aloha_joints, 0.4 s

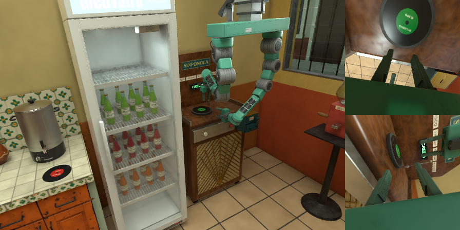R joints -97 -13 27 50 60 116 -11, 195 116 1000, 99 -1 -11, 11 -1 99, 60. L joints -20 -31 43 94 133 127 153, 356 113 1067, 7 0 -100, -1 -100 0, 44. Torso joints 550. Base. Camera -1188 1220 1760, 82 -40 -40, -46 -88 -7
[-0.348, -0.537, 0.748, 1.634, 2.326, 2.225, 2.679, 0.42, -1.698, -0.234, 0.473, 0.873, 1.053, 2.024, -0.197, 0.57, 0.550, 0.000, 0.000, 0.000]

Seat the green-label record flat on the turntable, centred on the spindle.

done
